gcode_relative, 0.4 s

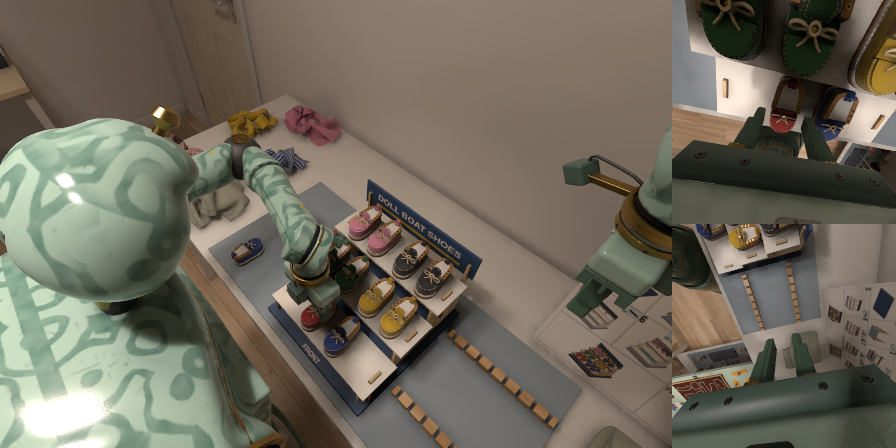R 504 -311 410, 0 0 -100, 100 0 0, 23. L 339 26 124, -1 1 -100, 0 -100 -1, 51. Base. Camera 145 -281 799, 42 50 -76, 75 -66 -2

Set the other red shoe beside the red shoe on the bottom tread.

T2 G91 G1 X48.1 Y38.0 Z58.3 A-1.0 B0.1 C0.0 S51.1
